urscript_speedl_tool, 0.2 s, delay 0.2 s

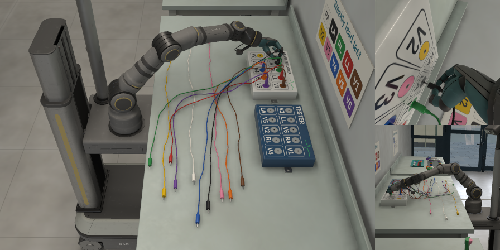R 371 992 1330, 61 49 -62, 72 -3 69, 1, tips 15 29 90, 15 48 92, 5 37 53. Base. Camera 1917, -1 72 69, 100 1 0

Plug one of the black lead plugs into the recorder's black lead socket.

speedl(in_tool([0.000, 0.000, 0.000, 0.00, 0.00, 0.00]), a=5)
rq_move(255)
set_thumb([0.000, 0.000, 0.000])
set_index([0.000, 0.000, 0.000])
set_middle([0.000, 0.000, 0.000])
set_base([0.000, 0.000, 0.00])
